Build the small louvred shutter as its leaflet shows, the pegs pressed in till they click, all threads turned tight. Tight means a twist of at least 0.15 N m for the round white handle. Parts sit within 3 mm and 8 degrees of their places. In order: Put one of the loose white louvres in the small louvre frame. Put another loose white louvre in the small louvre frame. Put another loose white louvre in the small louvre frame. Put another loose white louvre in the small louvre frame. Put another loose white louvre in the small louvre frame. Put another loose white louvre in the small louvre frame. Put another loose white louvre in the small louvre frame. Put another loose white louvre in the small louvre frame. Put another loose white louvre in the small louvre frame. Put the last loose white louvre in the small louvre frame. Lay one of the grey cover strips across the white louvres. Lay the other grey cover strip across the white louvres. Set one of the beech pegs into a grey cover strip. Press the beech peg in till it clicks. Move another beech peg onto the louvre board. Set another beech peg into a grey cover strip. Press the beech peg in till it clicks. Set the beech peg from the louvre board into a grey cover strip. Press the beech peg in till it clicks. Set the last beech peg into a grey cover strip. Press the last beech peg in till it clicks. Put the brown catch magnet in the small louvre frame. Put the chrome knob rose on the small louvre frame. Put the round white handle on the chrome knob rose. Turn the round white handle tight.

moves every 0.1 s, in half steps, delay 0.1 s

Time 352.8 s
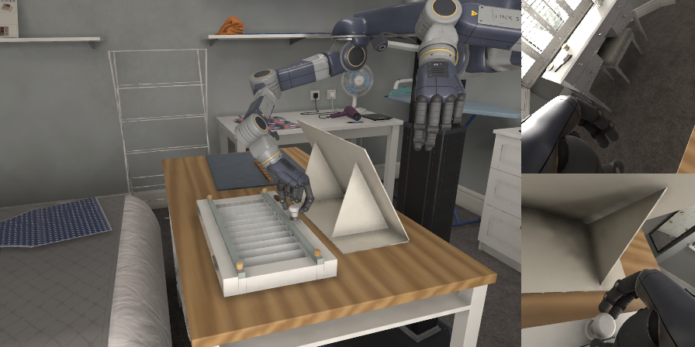C518 R520602486500600501596500474031t515523624i524569625m506568625r490543556l478541551e503529564 L571541415500600500529500596021t514471624i524435626m506435625r490460566l479461560e656500423

R500498502500402500500i500501500m501502500r500499504l500499504
R501498504500400500500r500499503
R501498504500400500500r500498506l501499506
R498498502500400502500l501499504
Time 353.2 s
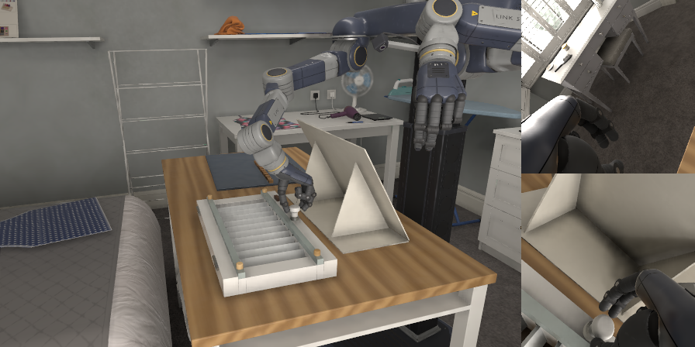C518 R521602486501600500588499547032t515523624i524570625m506571625r490542560l478540555e513527542 L571541415500600500529500596021t514471624i524435626m506435625r490460566l479461560e656500423

R498498502500400502500r500498503l501499503
R498498502500402502500r500500502
R499498504500402502500l500500501
R501498504500400502500
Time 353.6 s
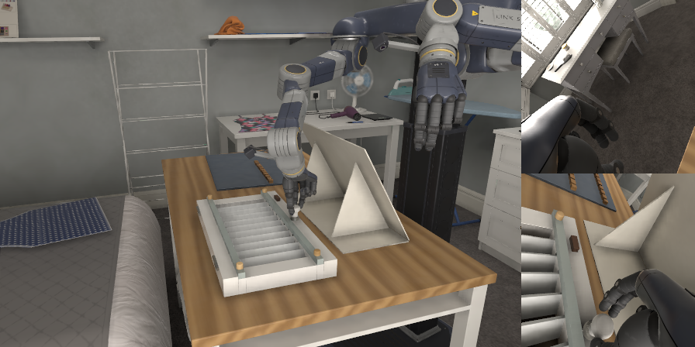C518 R520602486501600501532499595032t515523624i524570625m506571625r490540565l479539559e523524529 L571541415500600500529500596021t514471624i524435626m506435625r490460566l479461560e655500423

R500498502498404500500
R500500502500422500500
R500500502500442500500
R500498502500468500500
